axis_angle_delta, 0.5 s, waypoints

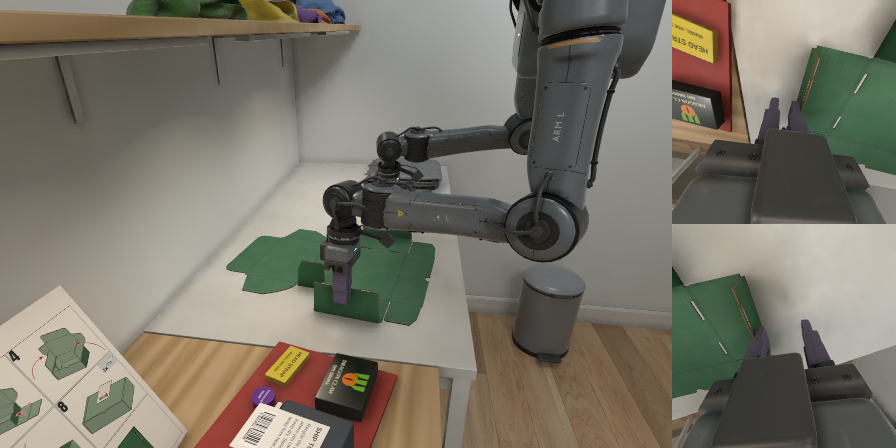R 374 -250 76, 0 -14 -99, 0 -99 14, 48. L 373 221 73, 0 14 -99, 0 -99 -14, 16. Base. Camera 135 913 582, 30 -85 -42, -95 -32 -3

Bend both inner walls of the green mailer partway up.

right position: -0.2 -1.8 1.3; rotation: -0.99 -0.12 -0.09 0.8; gripper: 4.8
left position: -0.2 1.8 1.4; rotation: -0.94 -0.23 0.27 0.2; gripper: 1.6
base: 0.0 0.0 0.0
